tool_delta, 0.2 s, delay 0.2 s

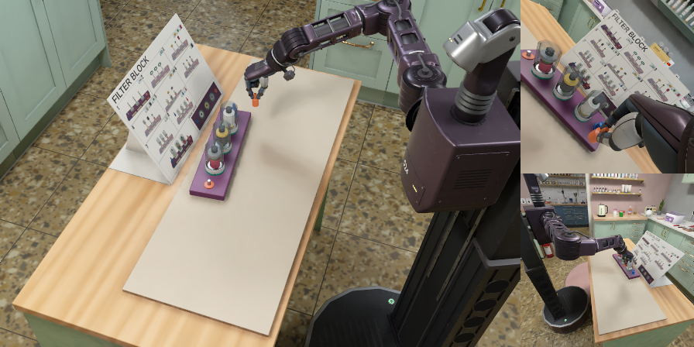R 24 1027 1238, 0 100 1, -99 0 10, 0, tips 12 32 105, 13 46 106, 6 37 53, -8 34 49, -18 34 44. Base. Camera 1168, 3 74 68, 100 -4 0

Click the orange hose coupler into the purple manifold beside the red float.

R583540466500500475501t502512496i502486495m500500500r500501499l500501499 B500500500
